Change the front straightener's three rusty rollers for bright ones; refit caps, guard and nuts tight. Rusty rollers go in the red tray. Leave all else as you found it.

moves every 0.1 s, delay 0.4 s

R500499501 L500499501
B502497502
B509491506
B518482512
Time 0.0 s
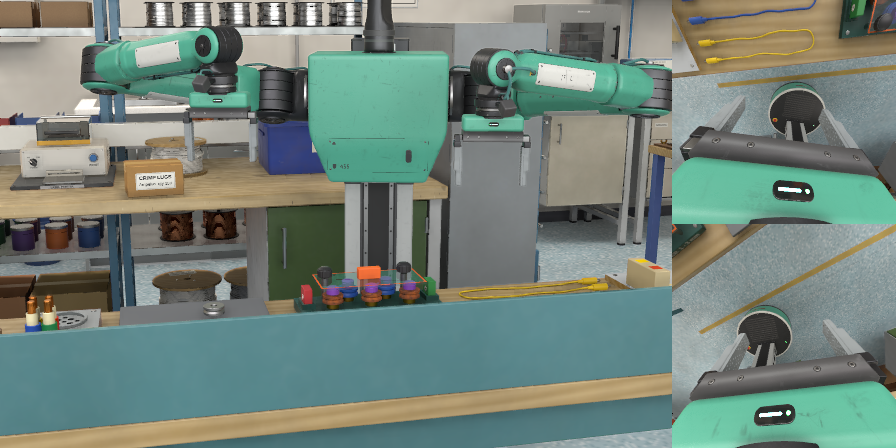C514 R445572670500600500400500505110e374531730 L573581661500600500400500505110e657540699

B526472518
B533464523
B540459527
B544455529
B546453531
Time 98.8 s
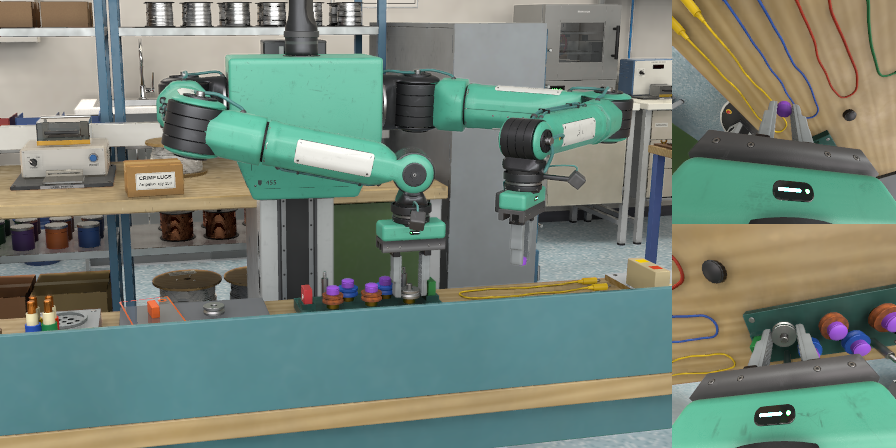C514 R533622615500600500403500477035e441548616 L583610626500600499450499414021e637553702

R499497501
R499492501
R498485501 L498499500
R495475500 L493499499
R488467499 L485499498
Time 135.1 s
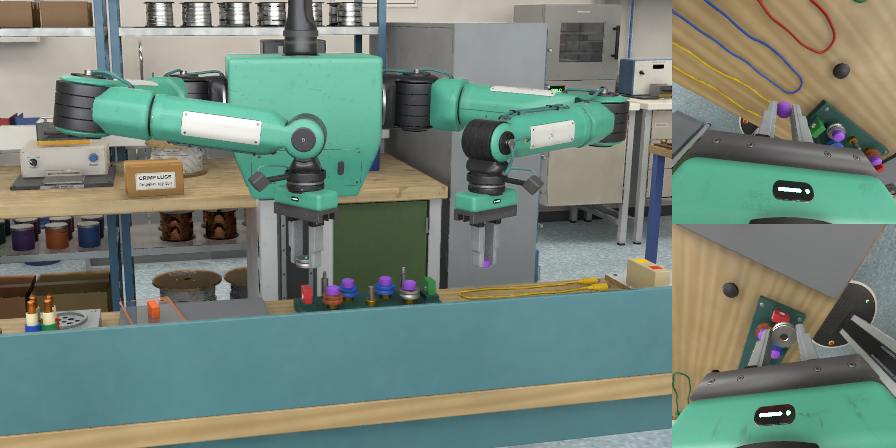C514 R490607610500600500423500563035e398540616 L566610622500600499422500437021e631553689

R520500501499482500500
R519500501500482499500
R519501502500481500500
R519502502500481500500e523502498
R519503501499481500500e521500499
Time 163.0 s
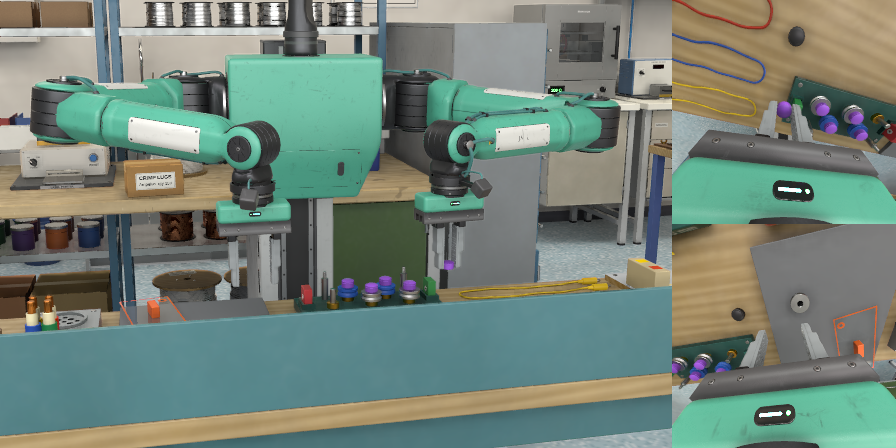C514 R467607579501600500403501476051e383543621 L549610618500600499405500468021e623554676

R500513501
R500506501
R499502501
hold
hold
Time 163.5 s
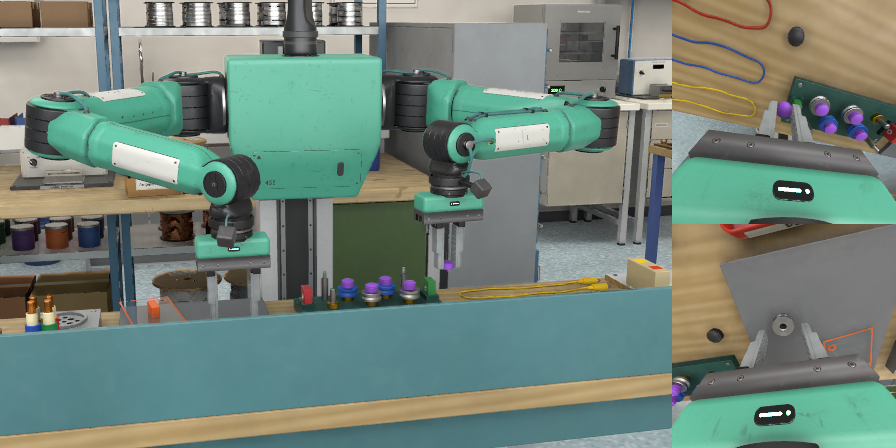C514 R462620574500600500403500476051e382549621 L549610618501600499405500468021e623554676

hold
R500499501
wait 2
R500503501
R501508502
R501512502
R501512501
R500508501
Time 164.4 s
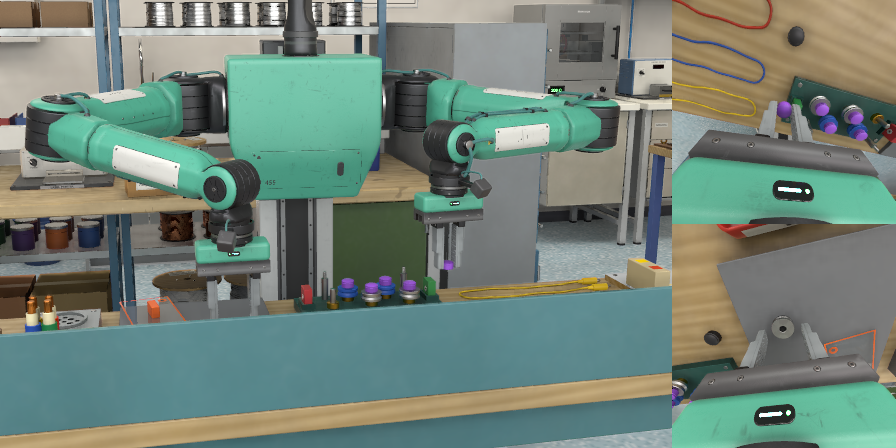C514 R462621574500600500403500476051e382550621 L549610618501600499405500468021e623554676

R500504501
R499501501
hold
R500499501500500500460
R500499501500500500460
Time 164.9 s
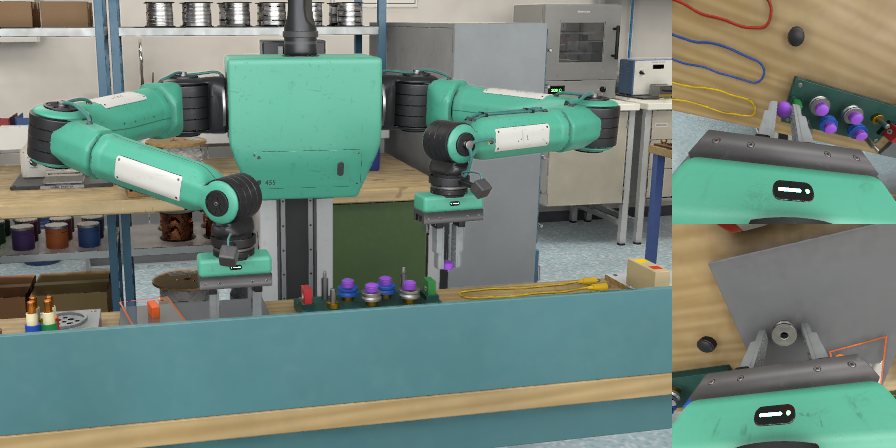C514 R463626575500600500403500476051e383552621 L549610618501600499405500468021e623554676

R500499501500500500460
R499499501500500500490
R499499501500500500490
R499499501500500500490
hold
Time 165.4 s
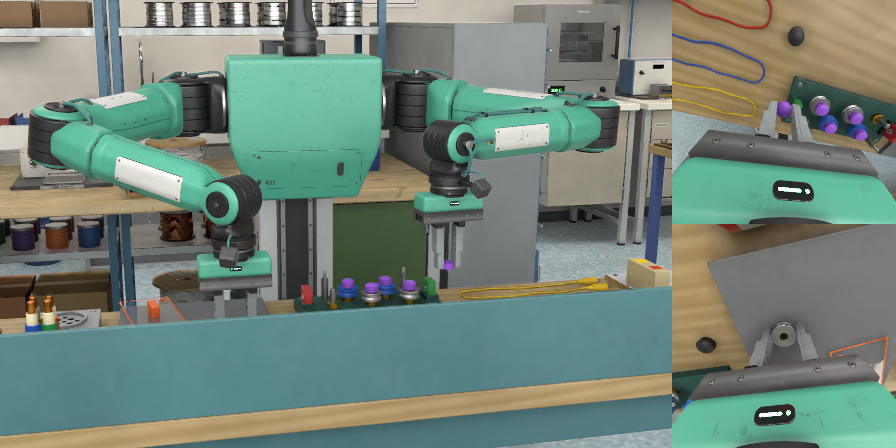C514 R463626575500600500403500476034e383552621 L549610618501600499405500468021e623554676

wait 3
R500492501
R500483502
R503469503e501485499
R507460507e503480499
R519459517e509480497
R530467527e515485495
R538479532e521490493
R541490535e525495492
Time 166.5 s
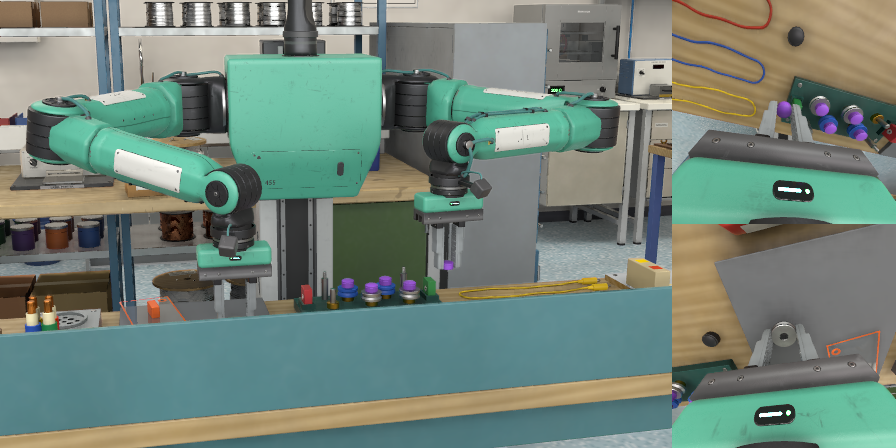C514 R463618575500600500403500477034e382547621 L549610618501600499405500468021e623553676

R542497537e530499491
R542499538e530499492
R541503537
R538508534
R529514526
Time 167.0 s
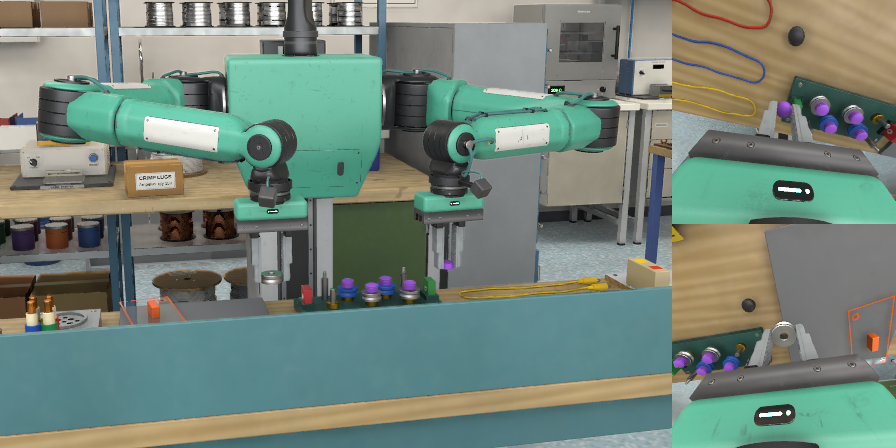C514 R480606590500600500403500476034e393541617 L549610618501600499405500468021e623554676

R517518517
R507514508
R501509503
hold
hold
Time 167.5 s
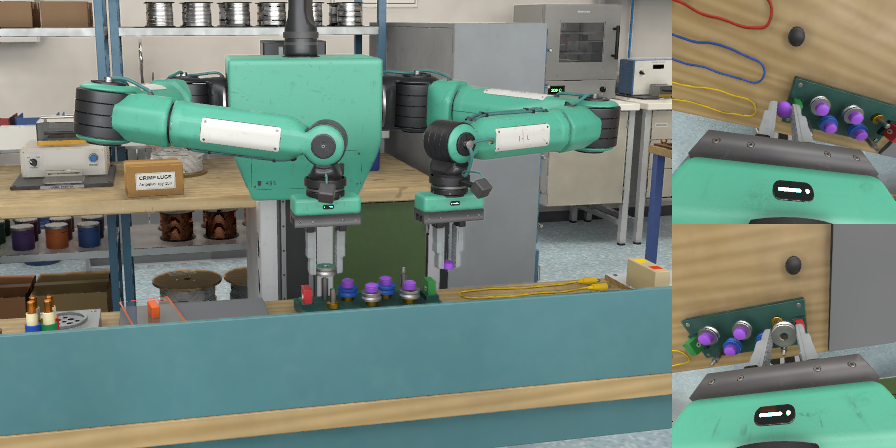C514 R499611606500600500403500476034e407544615 L550610618500600499405500468021e623554676

hold
R499501500
R499504500
R499507501
R499508501
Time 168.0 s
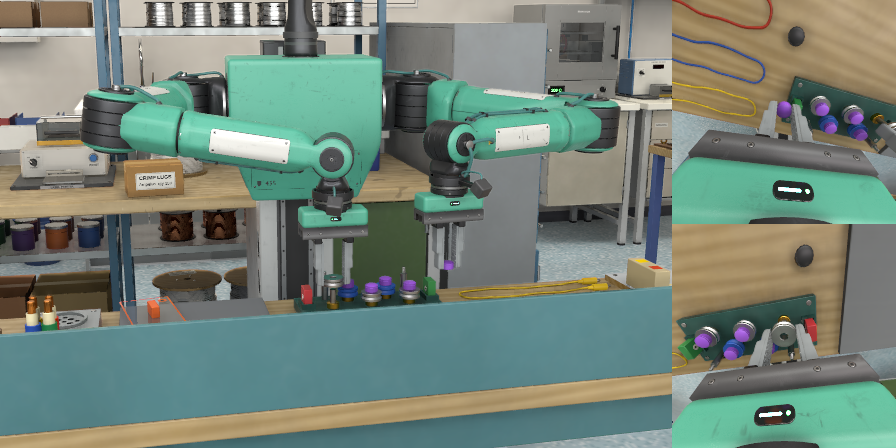C514 R500614607500600500403500476034e408545614 L549610618500600499405500468021e623554676

R499511501
R499513501
R499510501
R499505501
hold
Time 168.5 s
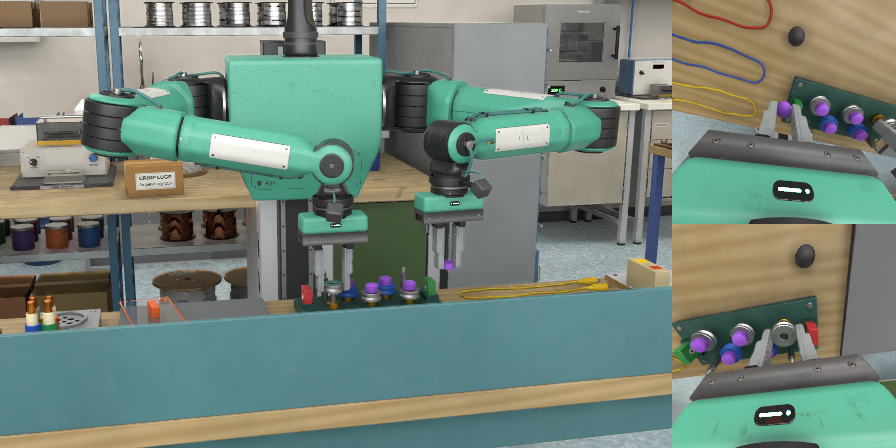C514 R500619607500600500403500476034e408548614 L549610618500600499405500468021e623554676

hold
hold
R500499501500500500510
R500499501500500500509
hold
hold
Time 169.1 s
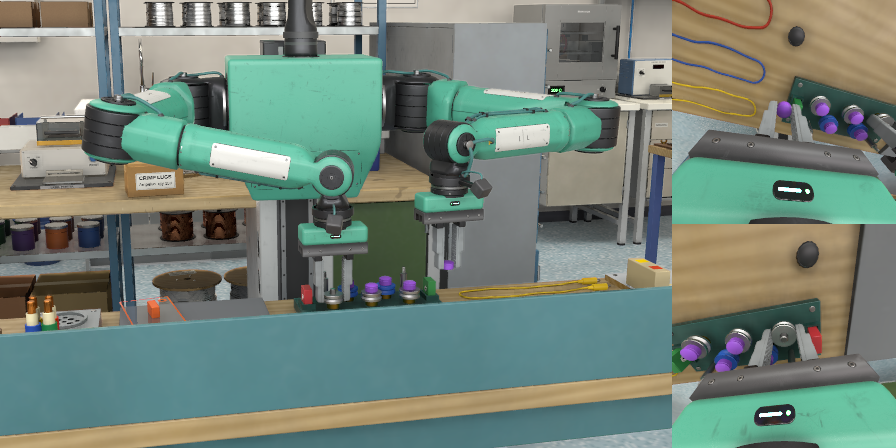C514 R500622607500600500403500476034e408549614 L550610618500600499405500468021e623554676

R499496501
R499490501
R498481501500502500500
R497473501500506500500
R489471500500511500515 L496499500
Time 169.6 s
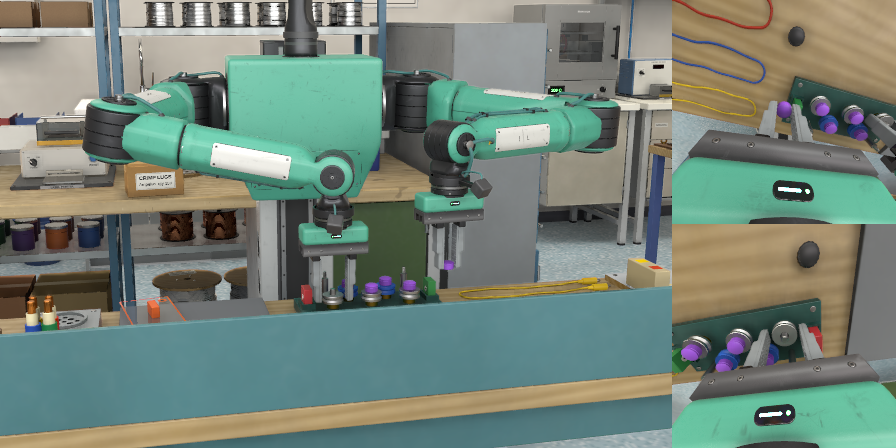C514 R500622607500600500403500476043e408549614 L550610618500600499405500468021e623554676

R477474499500515499500 L490499499
R467480498500517499500 L478499496
R461488497500518500500e466492508 L464499493
R459494497500518500500e464493510 L454500491
R458497497500518500500 L449500489
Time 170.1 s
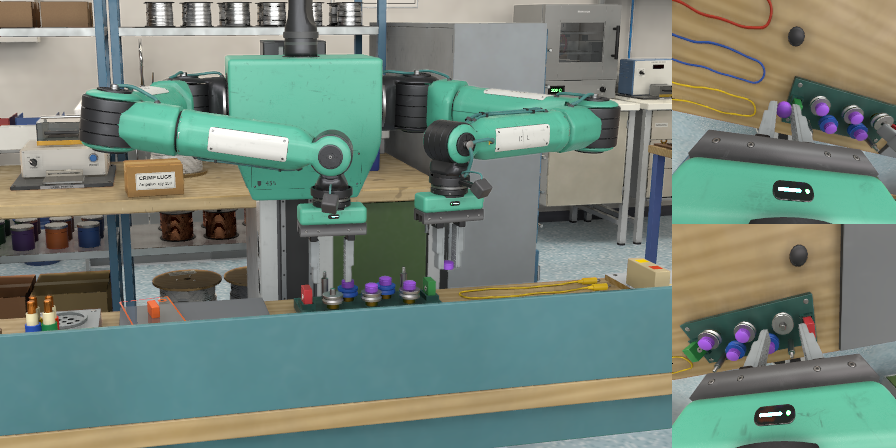C514 R498611607500600500401500487043e403543615 L549610618500600499405500468021e622554674

R458499498501519500500 L447500489
R459499498501519501500 L446499489e457501466
R459500497500518501500 L447500489e456501469
R459499497500518500500 L449501489e457502473
R460499497500518500500 L456504491e463503479
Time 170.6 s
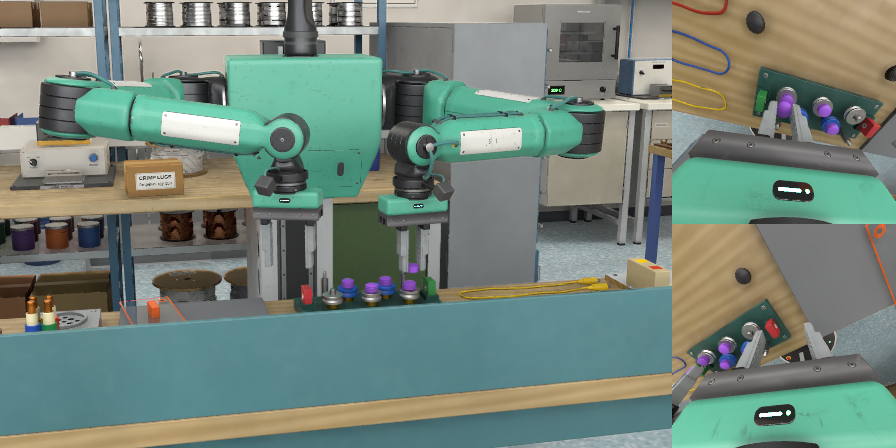C514 R480606605501600500401501516058e387540619 L531610614501600499405501468021e610555662

R460499498500519500500 L467507494
R460499498500518501500 L480507496
R460499498500518501500 L493506499
R461501497500518501500e473500521 L500504501
R461503497500518500500 L502502502
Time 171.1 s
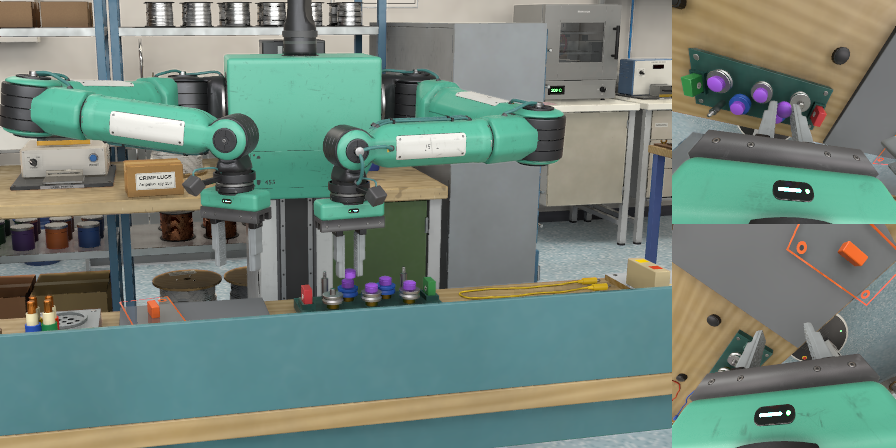C514 R458606603501600500412501548058e368541628 L505611607501600499405501468021e589556647

R462507498500518500500
R464514498500519500500
R472520499500518501500
R483524499500518501500
R493521500500514501500
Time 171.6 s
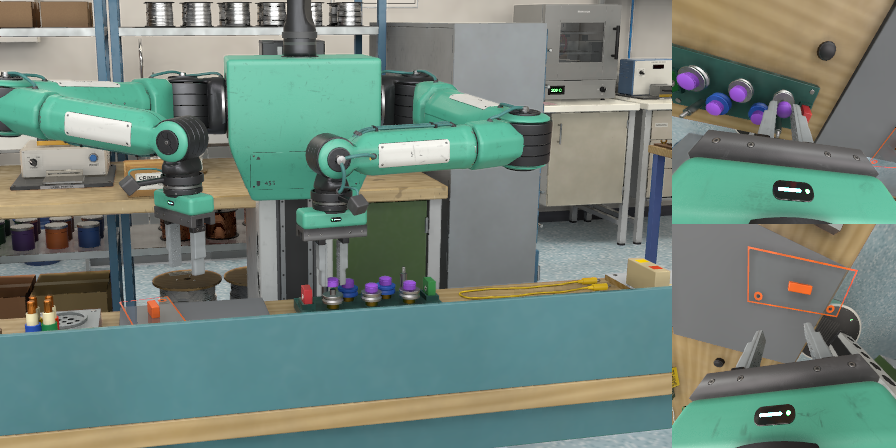C514 R435607600501600500435500576058e349542642 L499614606500600499405500468021e584557645

R499513501
R501505501
R501501501
hold
hold
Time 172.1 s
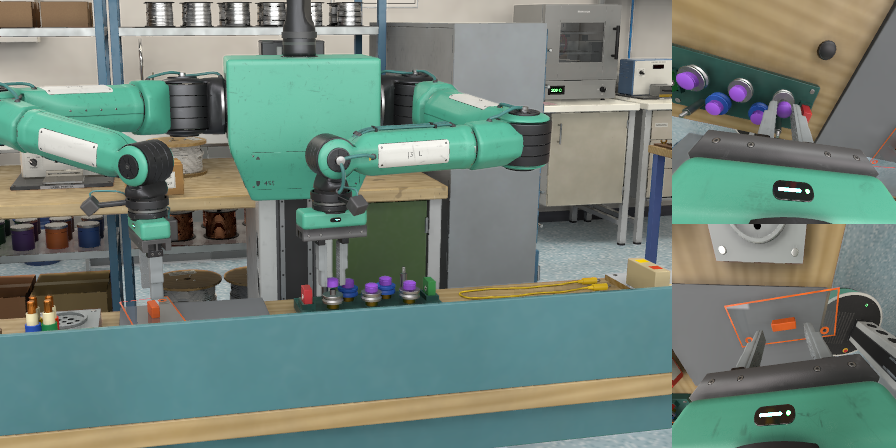C514 R424618599500600500460500592058e345547646 L499615606501600499405500468021e584557645

hold
hold
R502499502 L502499501
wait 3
L501503501
L501507501
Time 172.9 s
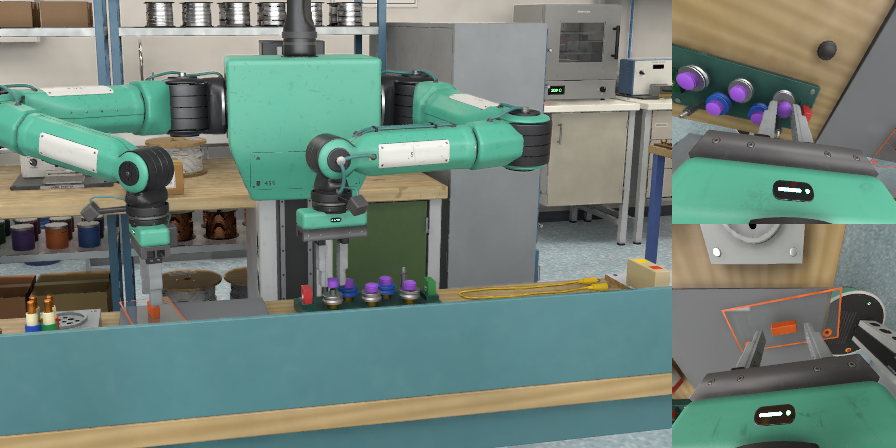C514 R425619599500600500460500592058e345547646 L500615606501600499405500468021e584557645

L501508501
L501506501
L501504501
hold
hold
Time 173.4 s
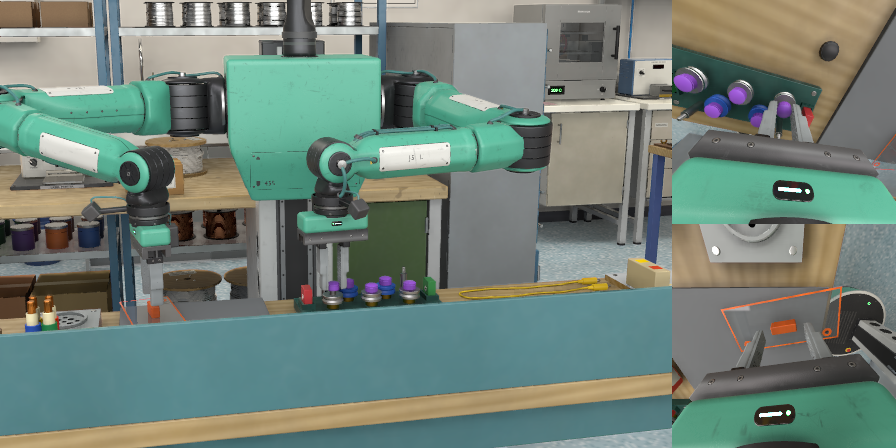C514 R425619599500600500460500592058e345547646 L500617606501600499405500468021e584559645

L501500501500500500510
L501500501500500500507
hold
R501498501
L500496501
L500491501
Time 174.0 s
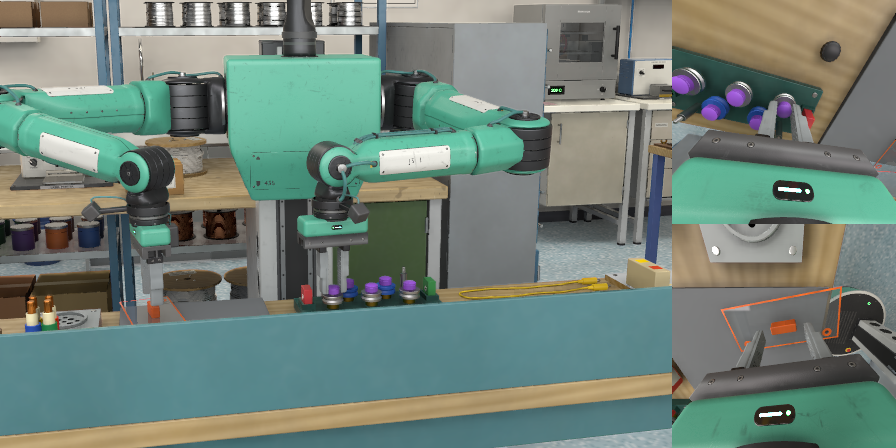C514 R425619599500600500460500592058e345547646 L500618606501600499405500468030e584559645

L500488501
L501490502
L501494502
hold
hold
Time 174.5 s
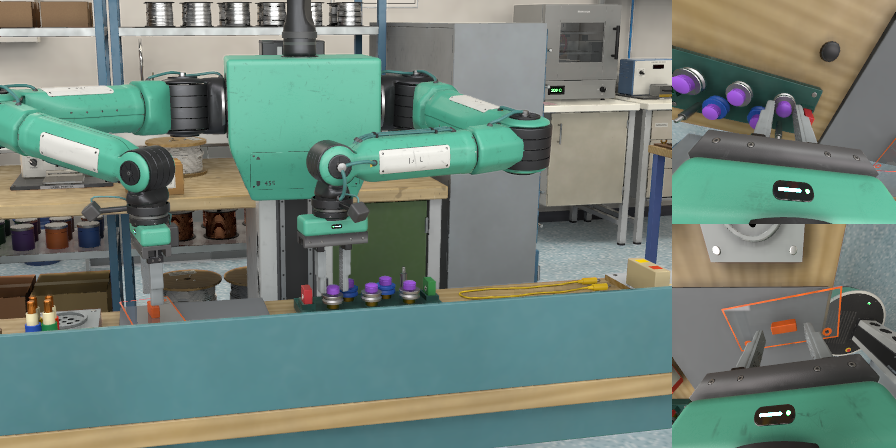C514 R425619599500600500460500592058e345547646 L500616606501600499405500468028e584558645

L501499501500500500472
hold
hold
hold
hold
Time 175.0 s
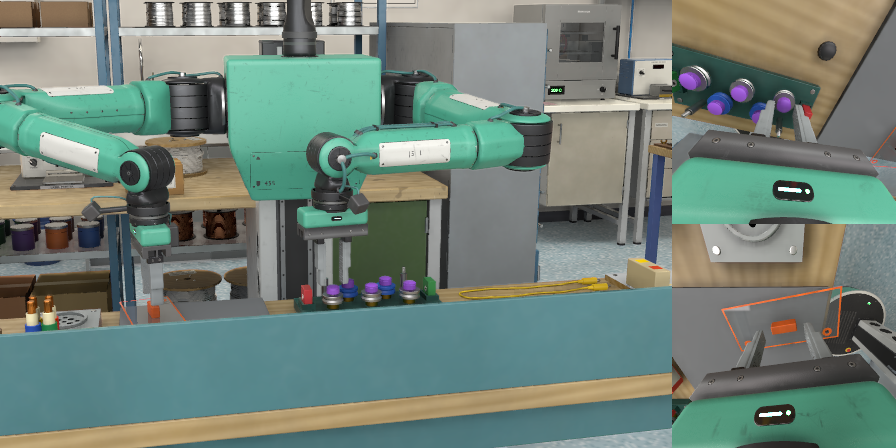C514 R425619599500600500460500592058e345547646 L500614606501600499405500468028e584557645

L501501501
L501504501
L501507501
L501508502
L501511502
L501514501
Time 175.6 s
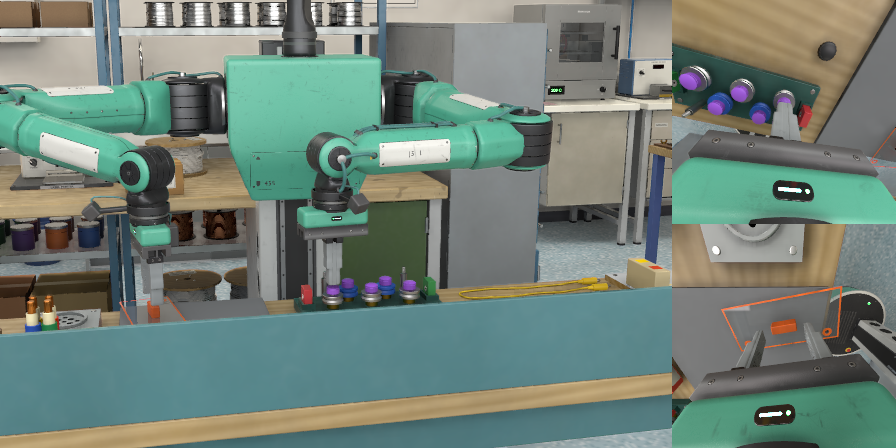C514 R425619599500600500460500592058e345547646 L500614606501600499405500468000e584558645

L501515501501500500500
L501517502
hold
hold
L501511502
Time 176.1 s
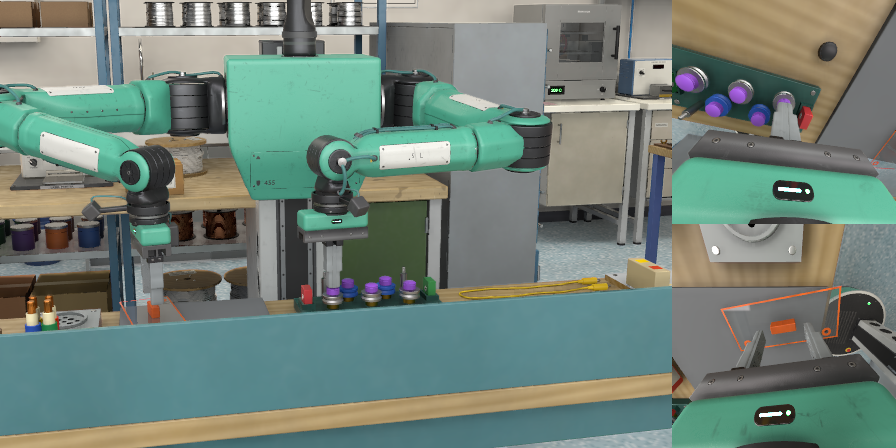C514 R425619600500600500460500592058e346547646 L500615606500600498405500468000e584559645

L501506502
L501501502
L501498502500500500530
L501497502
hold
hold
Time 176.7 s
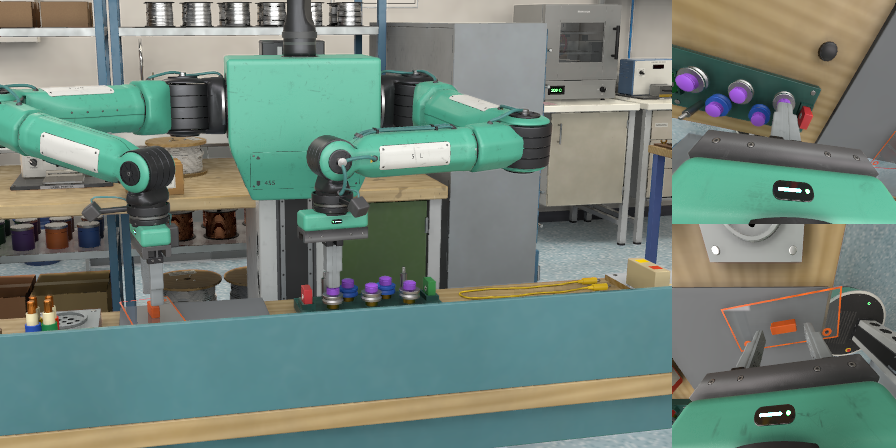C514 R425619599500600500460500592058e346547646 L500615606501600499405500468000e584559645

hold
L501504501
L501509501e499502500
L501509501
L500505501
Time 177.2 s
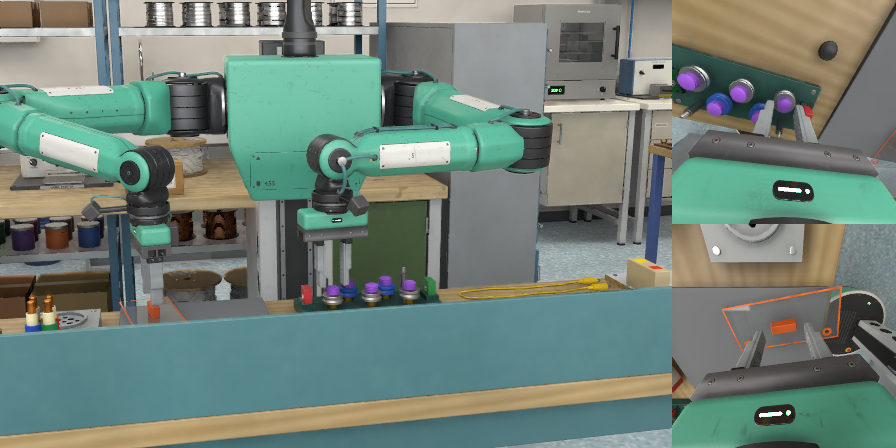C514 R425619599500600500460500592058e345547646 L500615606501600499405500468030e584558645

L500502501
hold
L501499501500500500470
hold
hold
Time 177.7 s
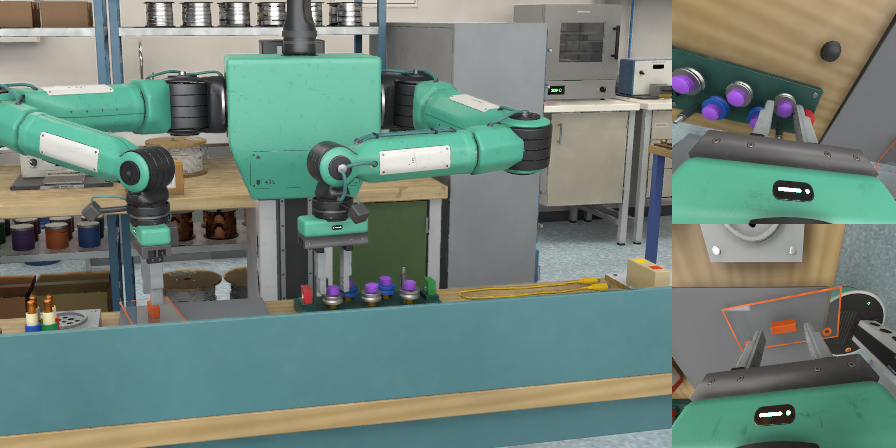C514 R425619599500600500460500592058e345547646 L500618606501600499405500468030e584559645

hold
hold
L501498501
L501496501
hold
hold
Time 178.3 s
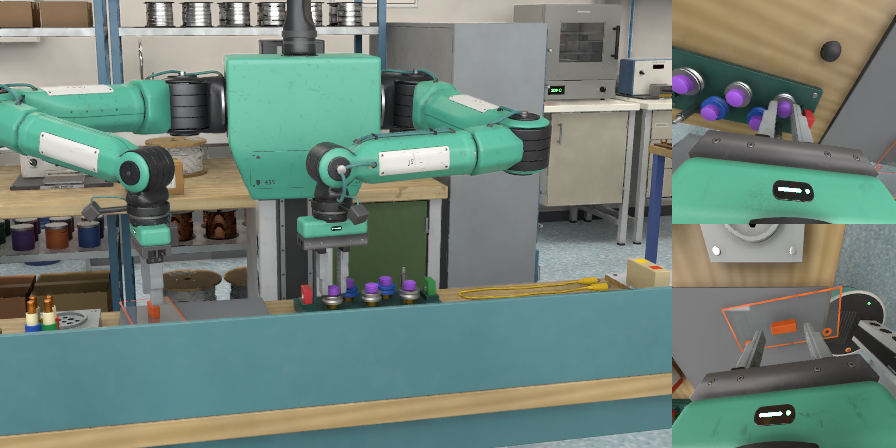C514 R425619599500600500460500592058e345547646 L500618606501600500405501468021e584559645

R500503501
R500508501
R501512501
R501512501
R501509502
R501505502
hold
R501500501
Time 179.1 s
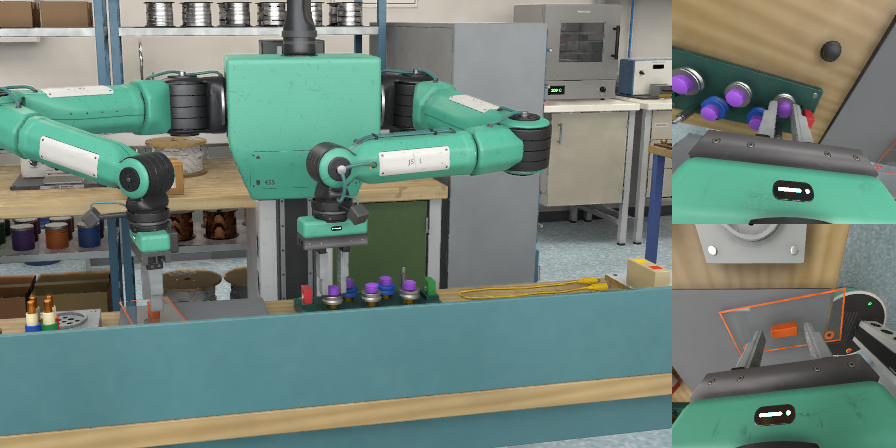C514 R425623599500600500460500592058e346548645 L500618606501600500405501468021e584559645

R501499501499500500460
R500499501499500500460
R500499502500500500460
R501499502500500500490
R501499501500500500490
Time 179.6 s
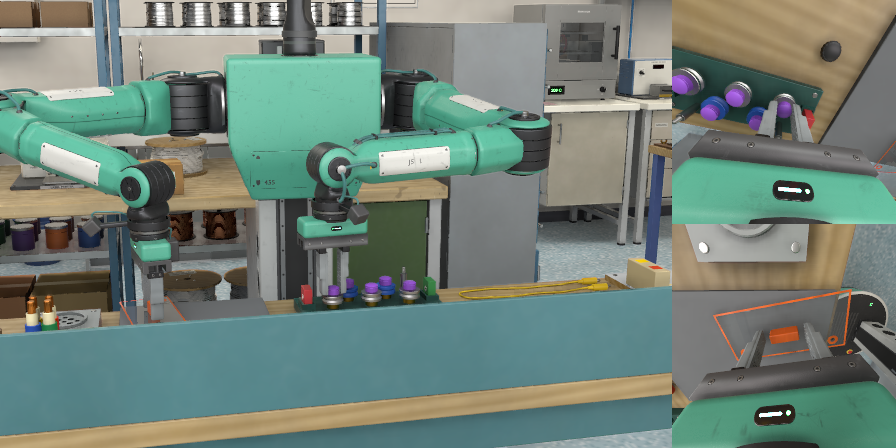C514 R425625599500600500460500592058e346549645 L500618606501600500405501468021e584559645

R501499501500500500490
hold
hold
hold
hold
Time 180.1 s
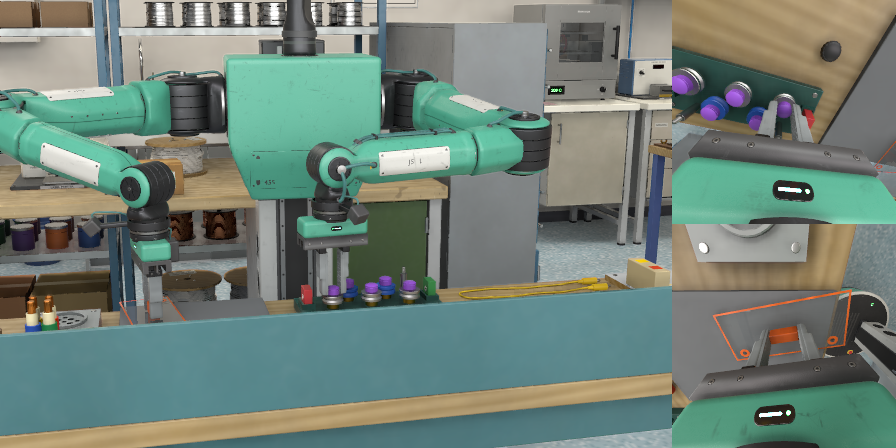C514 R425625599500600500460500592039e346549645 L500618606501600500405500468021e584559645

L501496501500500500513
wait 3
R501495501 L501497502
R501489501 L501491502
R502479501500497500500 L506482500
R503468502500492500500e500487500 L514475499e503496501
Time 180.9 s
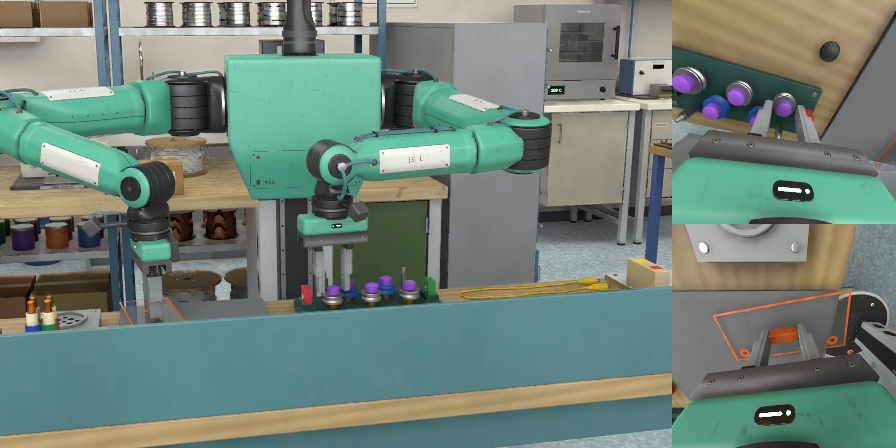C514 R425625599500600500460500592039e346549645 L500617606501600500405500468034e584559645

R512462504500487500500e505483495 L527476497500500501510e521487509
R526462506500484500500 L542483494
R540470508500482500500 L552490491
R549481508500481500500 L555496491
R553491509500480500500 L555499491
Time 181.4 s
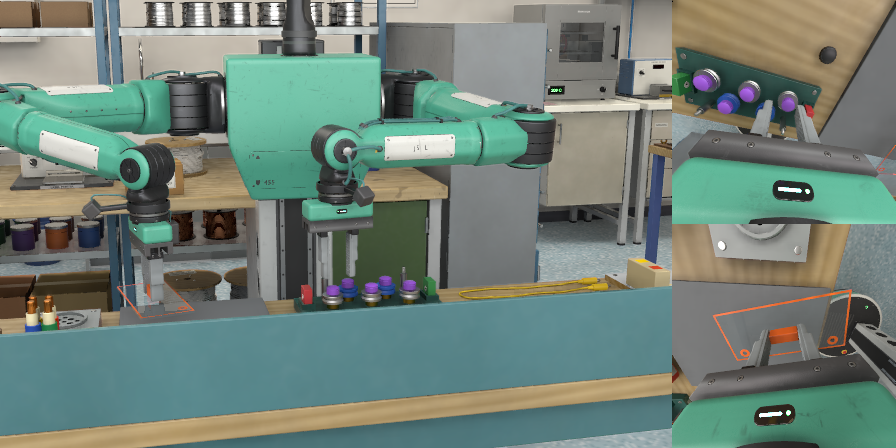C514 R426614599501600500451500587039e346544646 L505609605501600500405500468035e588555647

R553497510500481500500e541495469 L554499491
R553498511500481500500 L554501491
R554498511500481500500 L553504491e524498521
R554499510500481499500 L549513492
R553499510500481499500 L541524493
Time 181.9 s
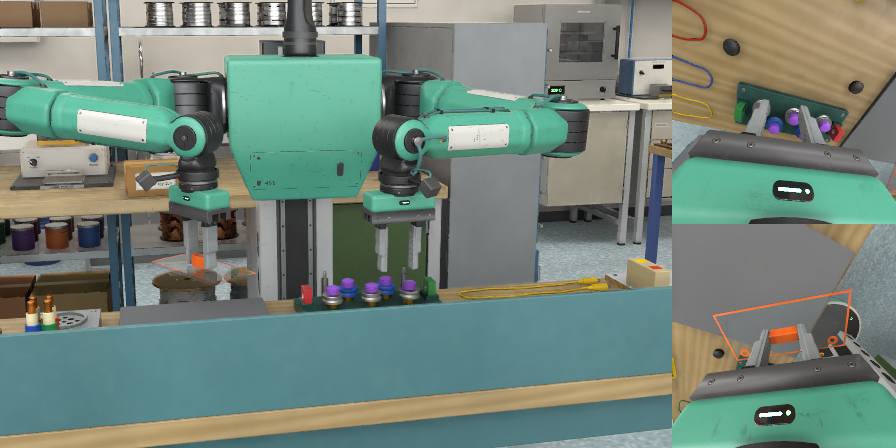C514 R450605604500600500424500565039e362540632 L532606600500600500405500468044e606553658

R552499510500481500500 L528531496
R553498510499481500500 L514530498
R553499510499481499500e552500485 L504522500
R552499510500481499500e551500488 L500512501
R550499510500481499500e552502491 L499504501
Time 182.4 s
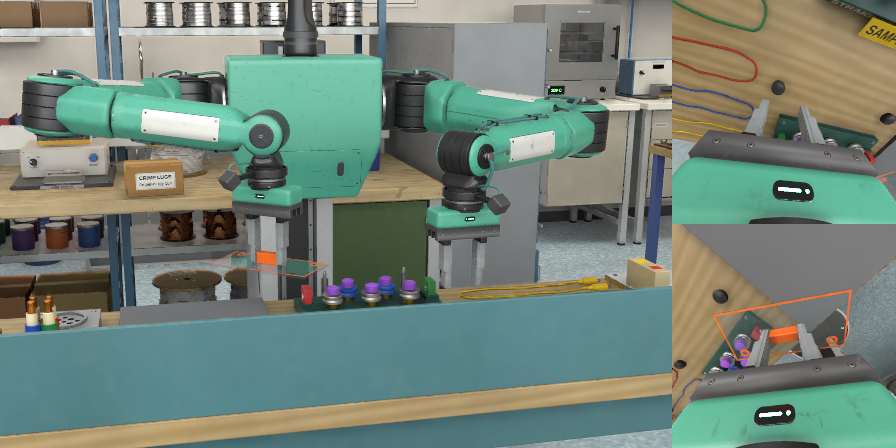C514 R478605609500600501407500536039e386540620 L556615596500600500405500468044e616556668

R550501510500481500500e550504494 L500501501
R544503509499481500500
R533506506499481499500
R520506504500484499500
R507506502500489499500
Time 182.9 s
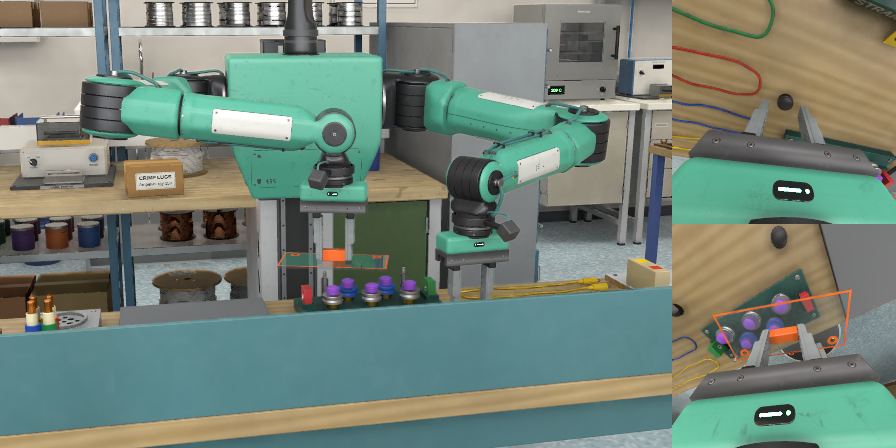C514 R506605614500600501400500502039e413540614 L557622596500600500405500468044e616559668

R500503501500494500500
R498501501500497500500
hold
L499499501
hold
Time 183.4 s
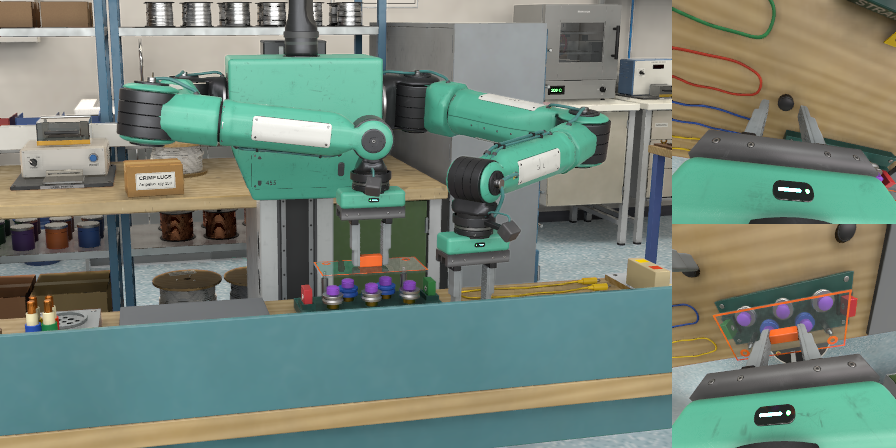C514 R516609616500600500402500478039e423542614 L557622596500600500405500468044e616559668

hold
hold
R497499501 L497498501
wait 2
L498499501
R499499501
hold
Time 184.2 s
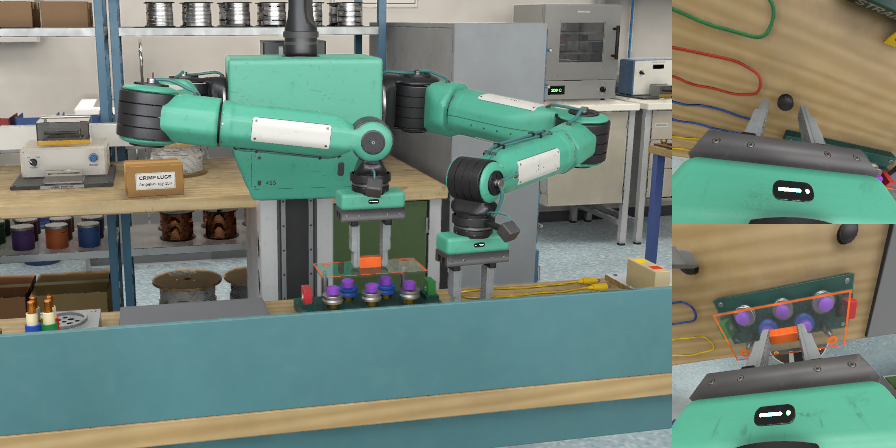C514 R515609616500600500403500476039e422543614 L557622596500600500405500468044e616559668

R499501501
R499504501
R499507501
R499508501
R498508501
R498505501
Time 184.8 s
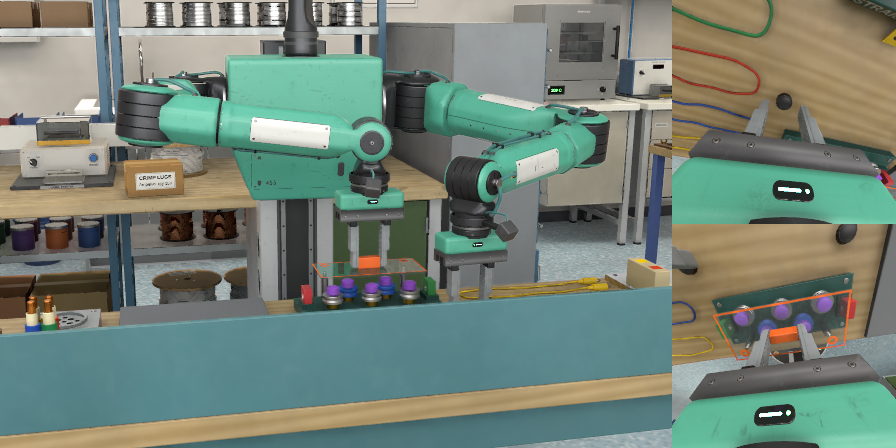C514 R515609616500600500403500477039e422543614 L556622596500600500405500468044e615560668

R499502501
R499500501
hold
hold
L499503500
